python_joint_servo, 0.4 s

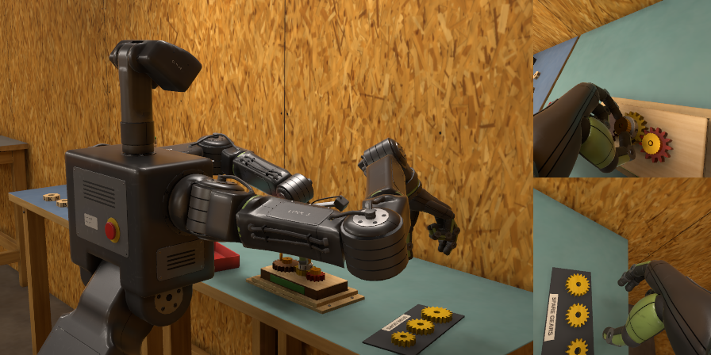R joints 78 85 -61 124 -115 84 -123, 426 -396 1041, 3 -1 -100, 94 -35 4, 67, tips 15 6 124, 24 88 125, 6 88 125, -10 40 66, -21 39 59. L joints 93 -2 -99 94 67 -107 134, 436 -49 926, -1 -1 -100, -77 -64 2, 11, tips 17 -29 107, 18 -63 107, 6 -46 62, -10 -43 56, -22 -42 51. Torso joints 398. Base. Camera -696 -1158 1453, 66 72 -20, 74 -67 0
right.servo_j([1.364, 1.485, -1.069, 2.161, -2.001, 1.461, -2.141])
right.gripper.move(0.067)
right.move_thumb(0.015, 0.006, 0.124)
right.move_index(0.024, 0.088, 0.125)
right.move_middle(0.006, 0.088, 0.125)
right.move_ring(-0.010, 0.040, 0.066)
right.move_little(-0.021, 0.039, 0.059)
left.servo_j([1.618, -0.033, -1.723, 1.638, 1.161, -1.861, 2.330])
left.gripper.move(0.011)
left.move_thumb(0.017, -0.029, 0.107)
left.move_index(0.018, -0.063, 0.107)
left.move_middle(0.006, -0.046, 0.062)
left.move_ring(-0.010, -0.043, 0.056)
left.move_little(-0.022, -0.042, 0.051)
torso.move(0.398)
base.move(0.000, 0.000, 0.000)

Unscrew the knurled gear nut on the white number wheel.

right.servo_j([1.360, 1.485, -1.072, 2.163, -2.006, 1.457, -2.137])
right.gripper.move(0.066)
left.servo_j([1.633, -0.240, -1.788, 1.133, 1.599, -2.010, 2.911])
left.gripper.move(0.000)
left.move_thumb(0.019, -0.036, 0.104)
left.move_index(0.019, -0.054, 0.103)
left.move_ring(-0.010, -0.043, 0.055)
left.move_little(-0.021, -0.041, 0.051)
torso.move(0.400)
